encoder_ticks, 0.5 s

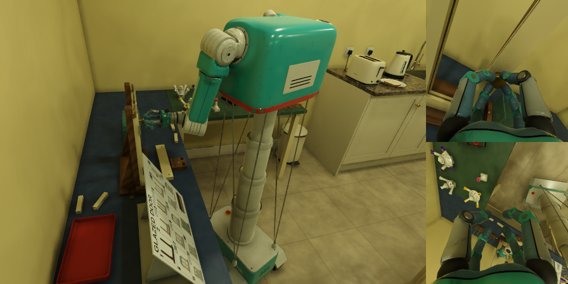R joints 47 78 -38 127 82 -81 -83, 411 -303 1221, 29 15 -95, -76 64 -13, 30, tips 0 -22 123, 22 0 123, 0 22 123, -21 0 123. L joints 8 10 -31 70 -75 -96 -83, 409 393 976, 38 93 0, 17 -7 98, 19, tips 0 15 123, 13 0 121, 0 -17 123, -20 0 123. Torso joints 675. Base. Camera -631 833 1585, 64 -54 -55, -61 -79 7
2586,2933,1619,3494,2978,1121,1103,30,0,-22,123,22,0,123,0,22,123,-21,0,123,2144,2158,1692,2843,1196,951,1105,19,0,15,123,13,0,121,0,-17,123,-20,0,123,675,0,0,2048

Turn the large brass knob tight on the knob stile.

2589,2930,1617,3491,2977,1118,1104,30,0,-22,124,22,0,123,0,21,123,-21,0,123,2144,2160,1694,2838,1201,956,1097,22,0,18,123,15,0,121,0,-20,123,-23,0,124,675,0,0,2048
